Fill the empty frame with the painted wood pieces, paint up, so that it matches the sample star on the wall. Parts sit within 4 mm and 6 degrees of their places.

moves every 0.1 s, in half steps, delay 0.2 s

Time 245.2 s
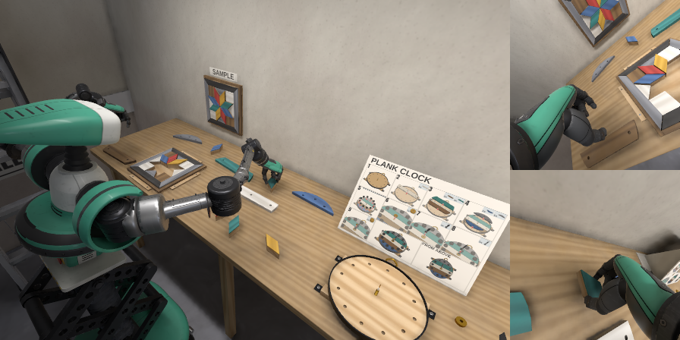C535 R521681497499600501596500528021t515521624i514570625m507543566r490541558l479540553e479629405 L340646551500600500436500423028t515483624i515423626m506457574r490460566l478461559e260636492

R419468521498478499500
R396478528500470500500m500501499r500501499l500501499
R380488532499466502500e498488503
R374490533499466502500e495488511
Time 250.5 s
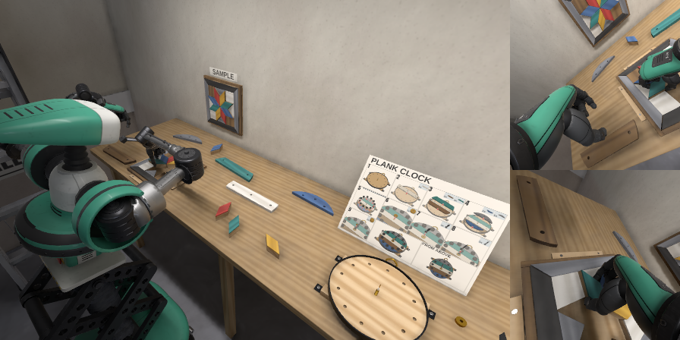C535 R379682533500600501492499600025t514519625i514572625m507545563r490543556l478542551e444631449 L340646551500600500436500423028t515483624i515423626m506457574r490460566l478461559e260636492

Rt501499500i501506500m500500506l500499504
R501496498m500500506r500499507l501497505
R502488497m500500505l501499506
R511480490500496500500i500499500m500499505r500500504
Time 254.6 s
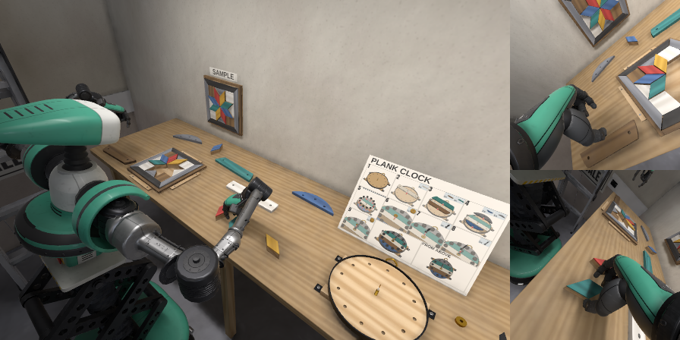C535 R482682433500600500423500564032t515514625i515579625m507543574r490540566l478539559e470634344 L340646551500600500436500423028t515483624i515423626m506457574r490460566l478461559e260636492

Rt500505500i500495500
Rt500505500i500495500
Rt500504500i500496500
Rt500501500i500499500
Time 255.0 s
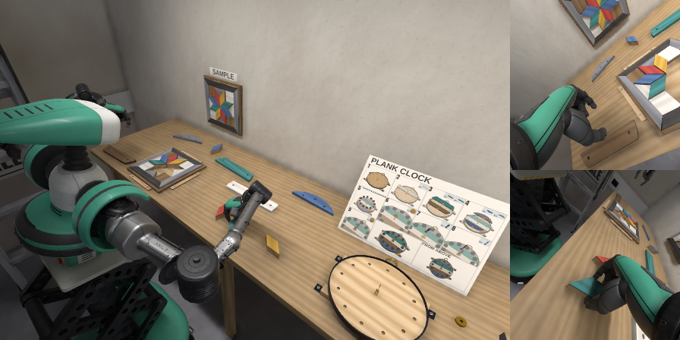C535 R483684433500600500423500564023t515520625i515573625m507543574r490540566l478539559e469635344 L340646551500600500436500423028t515483624i515423626m506457574r490460566l478461559e260636492

Rt500506499i500495499m500500499r500500499l501500499
Rt501510498i501490498m500500497r500500497l501501497
Rt501512497i501489497
Rt501512497i502487497m500500497r500500497l501500497
Rm500500497r500500497l500500498
R500500500i501488498m500500497l500500498
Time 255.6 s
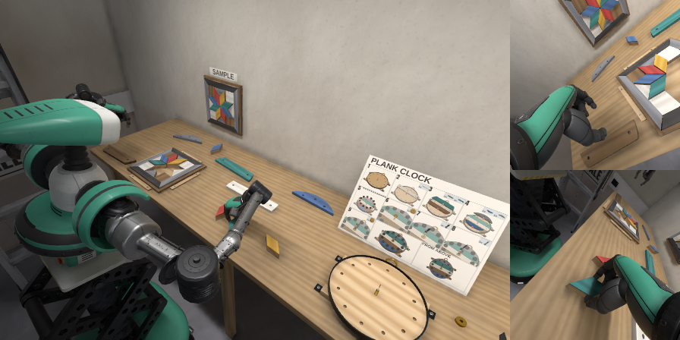C535 R483684433500600500423500564020t515522624i515571625m507543571r490540563l479540557e469634344 L340646551500600500436500423028t515483624i515423626m506457574r490460566l478461559e260636492

R500498500m500500497r500500497l500501498
R500492500
R499480502m500500497r500501497l500501498
R495464504500502500500
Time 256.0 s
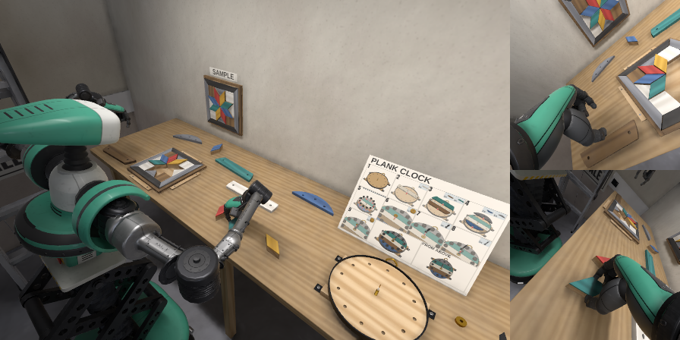C535 R483684433500600500423500564020t515522624i515571625m507544567r490540559l479540554e469635344 L340646551500600500436500423028t515483624i515423626m506457574r490460566l478461559e260636492

R492452509500504500500m500500497l500501498
R479450527500514500500m500501498r499501499
R461458549500524500500
R439470573498536499500
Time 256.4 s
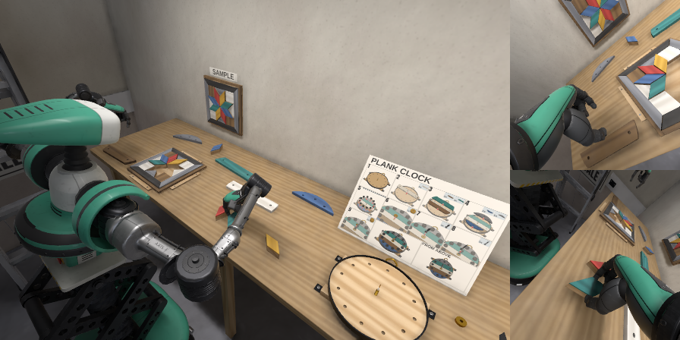C535 R481677434500600500425500566020t515522624i515571625m507544564r490541557l478541552e470634344 L340646550500600500436500423028t515483624i515423626m506457574r490460566l478461559e260636492

R424480589500544500500t500512498m500501499r500501499
R419486598500548500500e526500542
R417488601503550499500e529496560
R416488603503550499500e533494576
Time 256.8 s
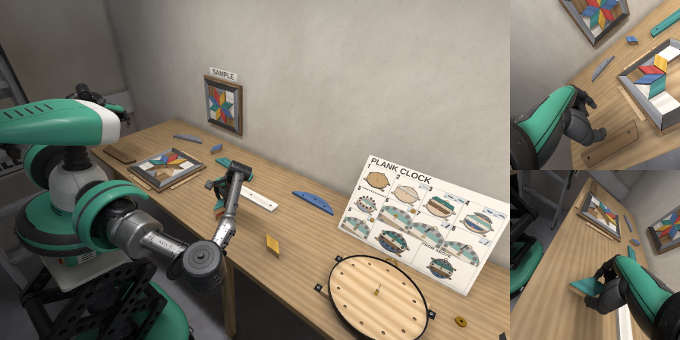C535 R468671450500600499445501584021t515522624i515571625m507545563r490542556l478542551e472634348 L340646551500600500436500423028t515483624i515423626m506457574r490460566l478461559e260636492

R414488602503550499500
R414492602503550499500
R413496604503552499500
R413502604503552499500e509484649
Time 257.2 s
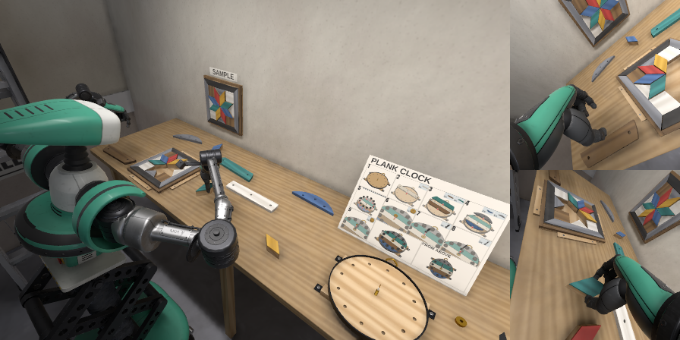C535 R451669470500600499478501598021t514522624i515571625m507545563r490543556l478542551e479633364 L340646550500600501436500423028t515483624i515423626m506457574r490460566l478461559e260636492

R414506602502552497500e493480660
R416510603502550497500e474482665
R414512602503550499500e452486666
R414512602503550499500e433488658
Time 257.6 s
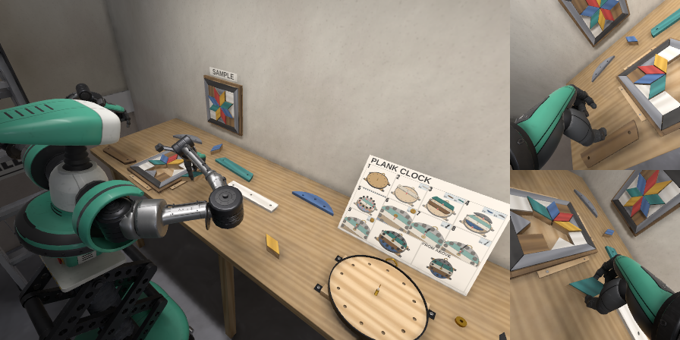C535 R433669491500600499514501599021t514522624i515571625m507545563r490543556l478542551e481631394 L340646550500600500436500423028t515483624i515423626m506457574r490460566l478461559e260636492

R415514600501550498500e412488650
R421512595502548497500e403490631
R431510582502542497500e401494608
R450508558501530498500
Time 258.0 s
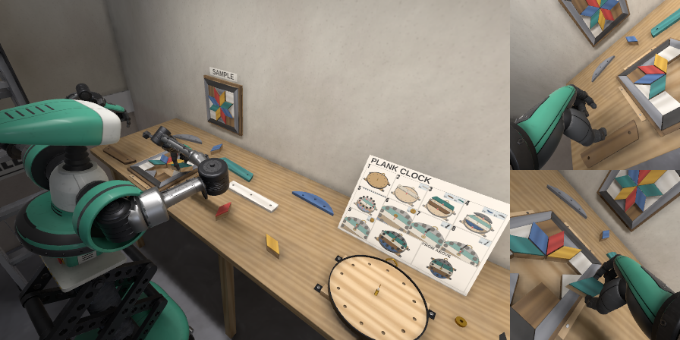C535 R415672512499600499548501588021t514522624i515571625m507545563r490543556l478542551e468628427 L340646551500600501436500423028t515483624i515423626m506457574r490460566l478461559e260636492

R470504538501520498500
R487504518
hold
R500500500
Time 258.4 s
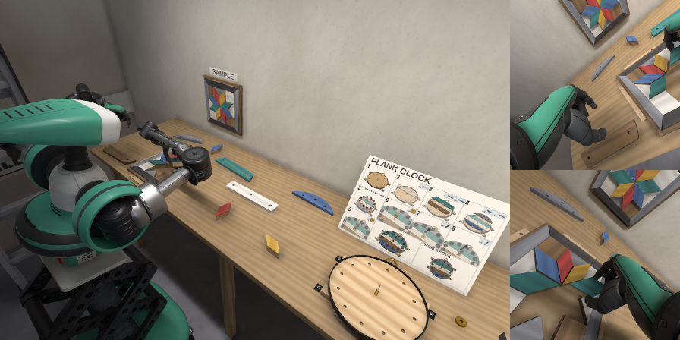C535 R406673523500600499564500577021t514522624i515571625m507545563r490543556l478542551e452627443 L340646551500600500436500423028t515483624i515423626m506457574r490460566l478461559e260636492

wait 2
R497502498502502501500
R494504499
R494506499
R498508499
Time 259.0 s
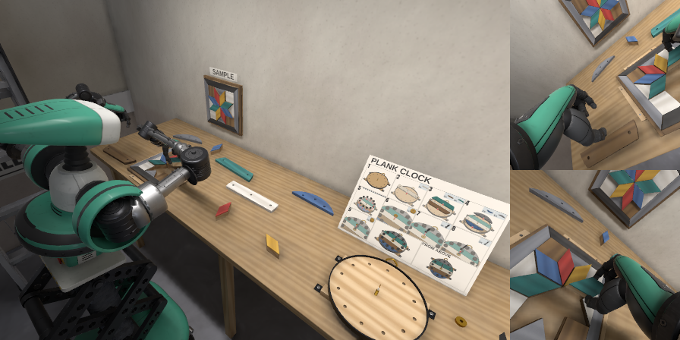C535 R405674524500600500564500576021t514522624i515571625m507545563r490543556l478542551e451628444 L340646551500600500436500423028t515483624i515423626m506457574r490460566l478461559e260636492

R500510500
R500512500
R499510502
R501506503
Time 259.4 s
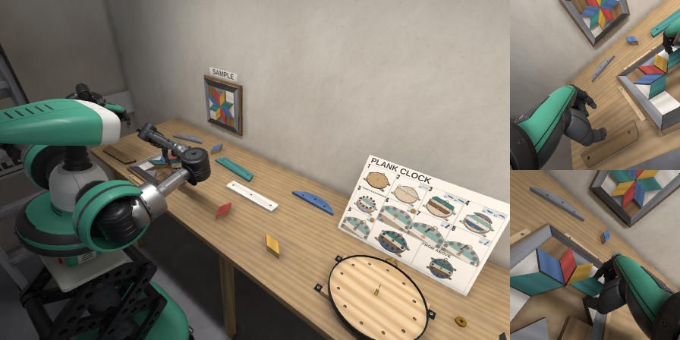C535 R404676524500600500565500576021t514522624i515571625m507545563r490543556l478542551e451629445 L340646551500600500436500423028t515483624i515423626m506457574r490460566l478461559e260636492

R501504503
R500506500
R498510499
R500514500
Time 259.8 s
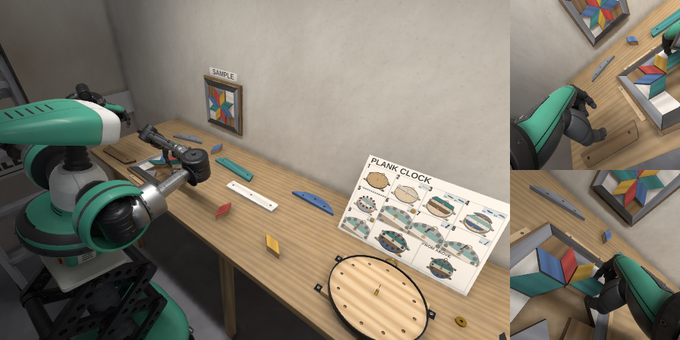C535 R405677524500600501565500576021t514522624i515571625m507545563r490543556l478542551e451630445 L340646551500600500436500423028t515483624i515423626m506457574r490460566l478461559e260636492

R506518499
R508516498
R506508499
R503502499
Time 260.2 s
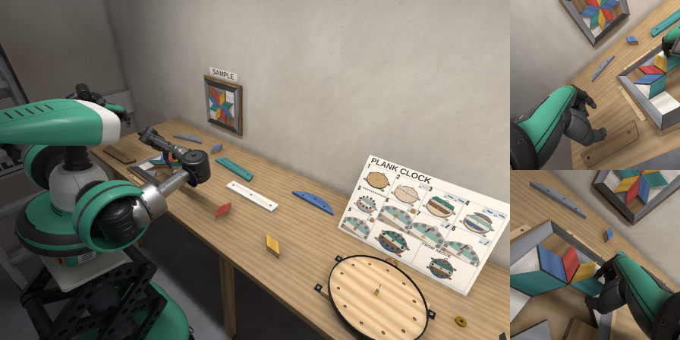C535 R405680524500600500565500576021t514522624i515571625m507545563r490543556l478542551e451631445 L340646551500600500436500423028t515483624i515423626m506457574r490460566l478461559e260636492

hold
hold
R500500500t501509498i502491498
R500502500t500503500i500497500
Rt500499500i500501500
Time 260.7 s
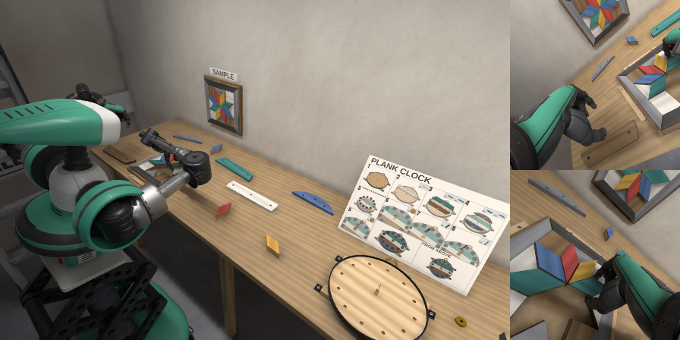C535 R406682524500600501565500576021t514522624i515571625m507545563r490543556l478542551e451632444 L340646551500600500436500423028t515483624i515423626m506457574r490460566l478461559e260636492

Rt500499500
Rt500499500i500502500
Rt500498500i500502500
Rt500495500i500506500m500499502r500499501l500499501
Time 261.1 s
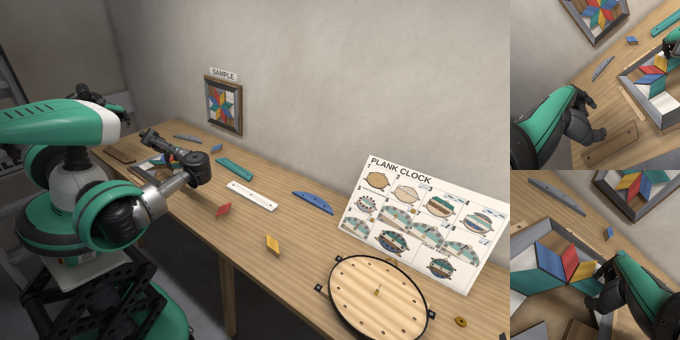C535 R406682524500600501565500576024t514520625i515573625m507545563r490543556l478542551e451632444 L340646551500600500436500423028t515483624i515423626m506457574r490460566l478461559e260636492

Rm500499505r500497503l501498503
Rt501497500i500503500m500500506r500498506l501498505
R500496500m500500506l500499503
R501490498m500500506r500500503l500500502
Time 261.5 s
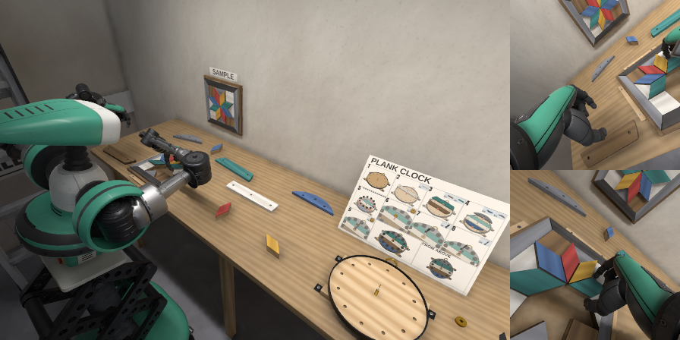C535 R406682524500600501565500576030t514516625i515578625m507544566r490540558l479540553e451632444 L340646551500600500436500423028t515483624i515423626m506457574r490460566l478461559e260636492

R508482491m499499505r500500502l500500502
R522474476r500500502e524482480
R541472457r500500502l501500502e544480463
R564476434500502500500r500500502e565486439
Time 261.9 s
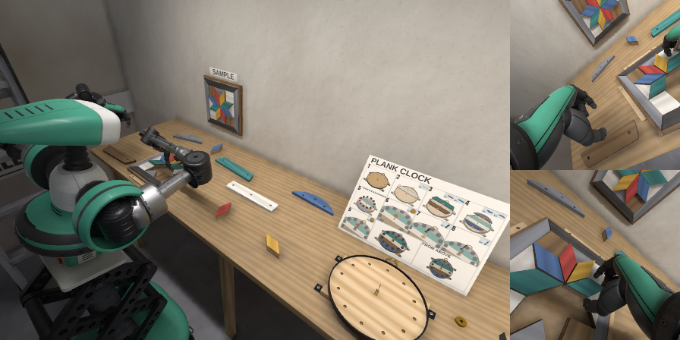C535 R407680523500600501565500576031t515515625i515578625m506544573r490540563l478539557e452631444 L340646551500600500436500423028t515483624i515423626m506457574r490460566l478461559e260636492

R580486415r500500502l500500502e578498419
R590488407e580498401
R592490404t500499500l500500501e571498391
R592490404497502501500e563498382
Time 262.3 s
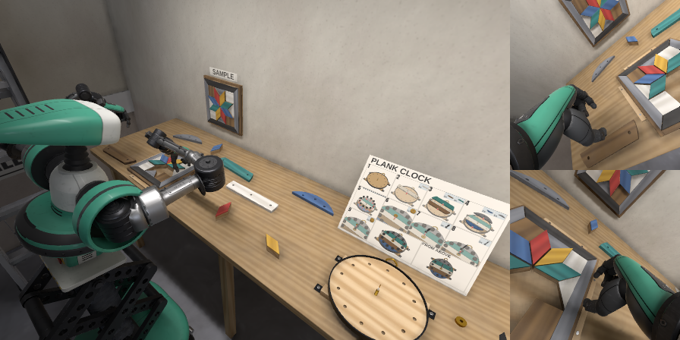C535 R420675509500600501565499576031t515515625i515578625m506544574r490540566l479539559e465629432 L340646551500600500436500423028t515483624i515423626m506457574r490460566l478461559e260636492

R592490404i500501500e552500373
R593492402e540506365
R593492402e527506357
R593494402e511510356
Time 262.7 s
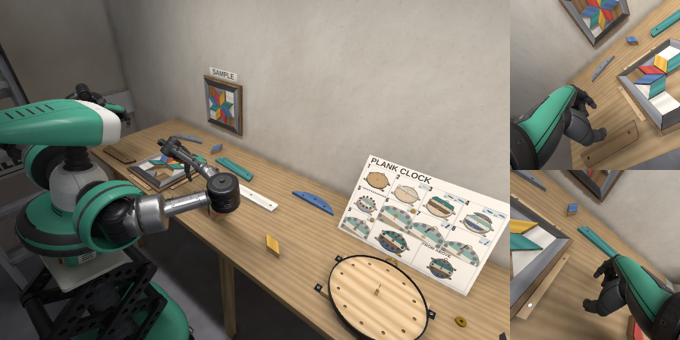C535 R440673489500600501566499575032t515515625i515579625m506544574r490540566l478539559e478629407 L340646551500600500436500423028t515483624i515423626m506457574r490460566l478461559e260636492

R592492404e496508350
R590498403497502501500e481510355
R592500404
R592504404
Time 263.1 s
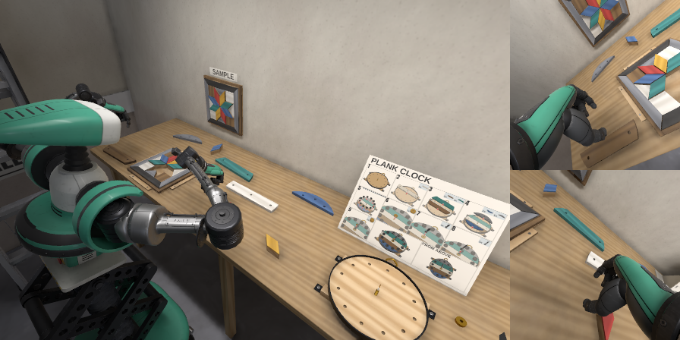C535 R459672469500600501566499575032t515515625i515579625m506544574r490540566l478539559e481630377 L340646551500600500436500423028t515483624i515423626m506457574r490460566l478461559e260636492

R592506404
R593508402498502499500
R593508402
R590508403
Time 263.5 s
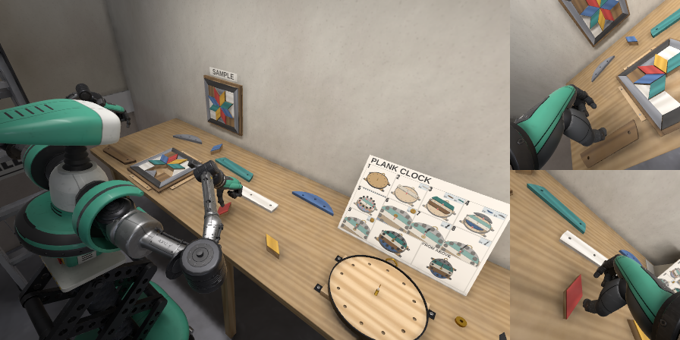C535 R478673449500600500567500575032t515515625i515579625m506544574r490540566l478539559e472633348 L340646550500600500436500423028t515483624i515423626m506457574r490460566l478461559e260636492

R592508404e438510436
R592508404500502500500e446514450
R588506406
R581506414
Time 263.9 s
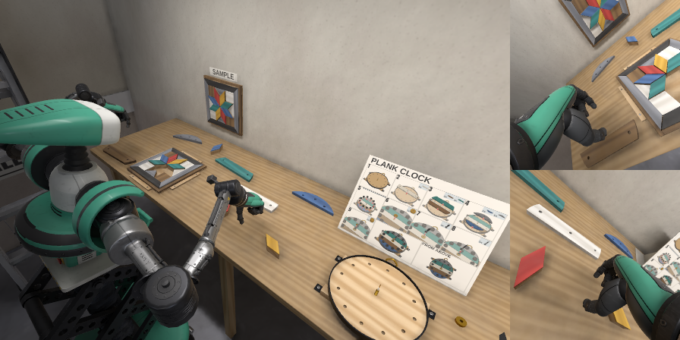C535 R498675429500600500567500574032t515515625i515579625m506544574r490540566l478539559e458634331 L339646550500600500436500423028t515483624i515423626m506457574r490460566l478461559e260636492

R569508425
R551504447
R532502468
R514500485
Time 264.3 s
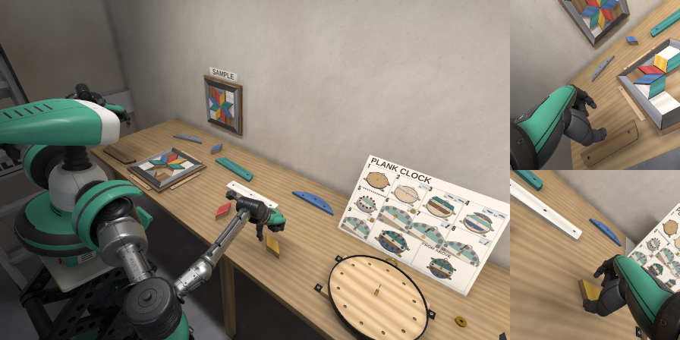C535 R514676413500600500568500574032t515515625i515579625m506544574r490540566l478539559e451635325 L340646550500600500436500423028t515483624i515423626m506457574r490460566l478461559e260636492

hold
hold
hold
hold
hold
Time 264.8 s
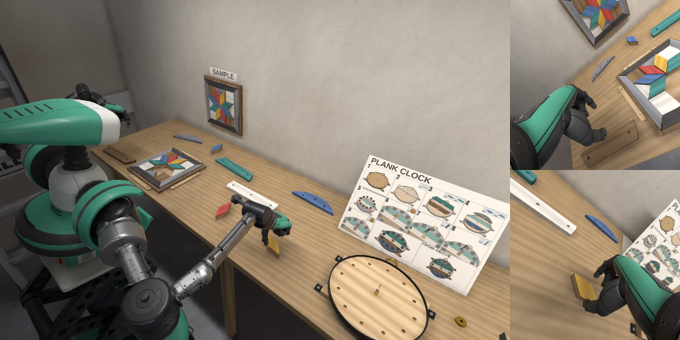C535 R517676410500600500568500573032t515515625i515579625m506544574r490540566l478539559e450635324 L340646550500600500436500423028t515483624i515423626m506457574r490460566l478461559e260636492

R500504500
R499510502
R499518502499502502500
R499524502
R500526500
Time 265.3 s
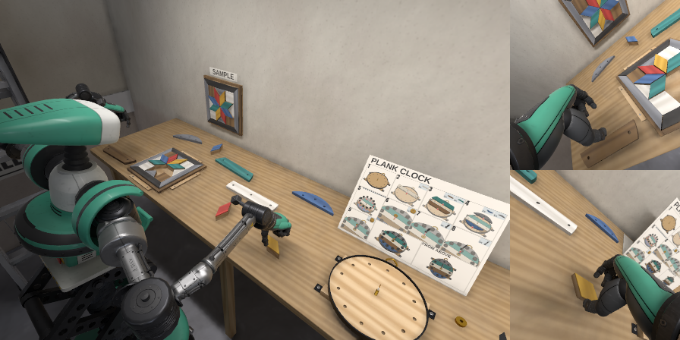C535 R517678410500600500568500573032t515515625i515579625m506544574r490540566l478539559e450635324 L340646550500600500436500423028t515483624i515423626m506457574r490460566l478461559e260636492

R500526500t500503500i500497500e498506499
R499520502t500505500i500495500
R499512502t500505500i500495500
R500506500t500505500i500495500
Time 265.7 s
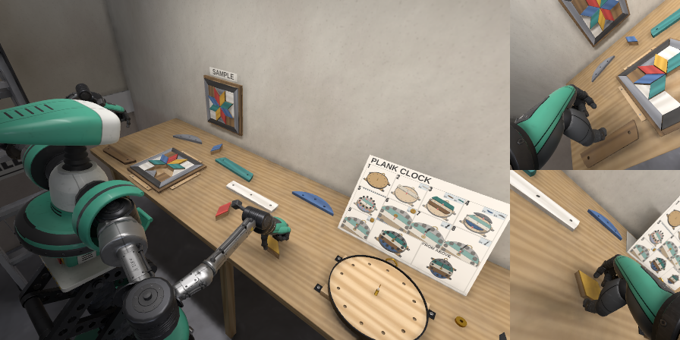C535 R517683410499600500569501573030t515516625i515578626m506544574r490540566l478539559e450635324 L340646550500600500436500423028t515483624i515423626m506457574r490460566l478461559e260636492

Rt500504500i500495500
Rt500504500i500494500
Rt500501500i500498500
Rt500505499i500495499r500500499
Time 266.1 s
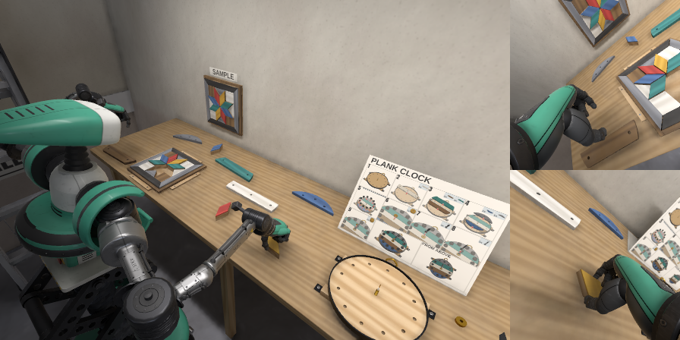C535 R517685410499600500569501573022t515521625i515573626m506543574r490540566l478539559e450636324 L340646550500600500436500423028t515483624i515423626m506457574r490460566l478461559e260636492

Rt501509498i501491498m501500497r500500497l501500497
Rt501512497i501488497
Rm500500497r500500497
Rt500512498i501488498m500500497r500500497l501500498
Rm500500497l501500498
R500496500m500500497r500500497l500500498
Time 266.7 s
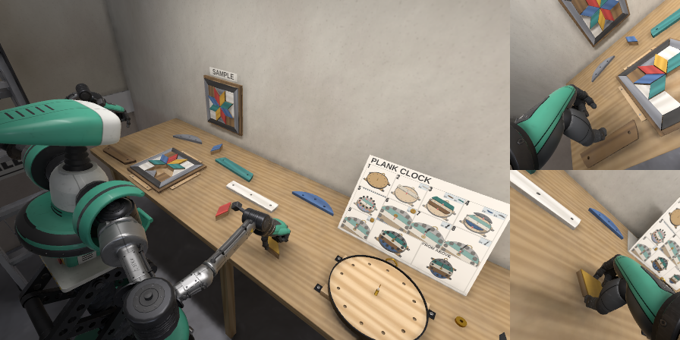C535 R517685410499600500569501573020t515522624i515571625m507543571r490540563l479539557e450636324 L340646550500600500436500423028t515483624i515423626m506457574r490460566l478461559e260636492

R500490500m500500497l500500498
R500480500i502488497m500500497r500501497l500500498
R496464502500498500500
R490452508500496500500m500501498l500501498
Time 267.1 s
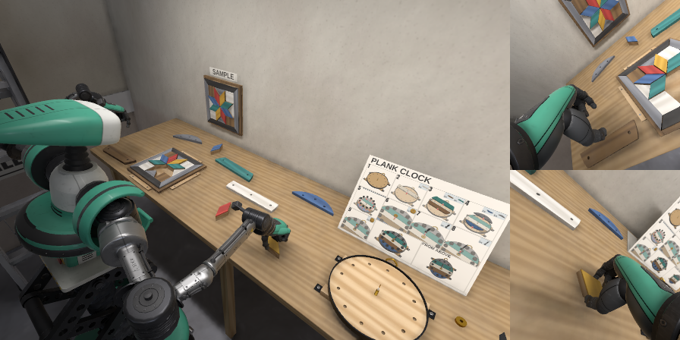C535 R517684410499600500569501573020t515522624i515571626m506544567r490540559l479539554e450636324 L340646551500600500436500423028t515483624i515423626m506457574r490460566l478461559e260636492

R471450524500490500500
R451458542500484500500m500501498r500501499l500501499
R427472561500476500500
R412484575500470500500e521504515
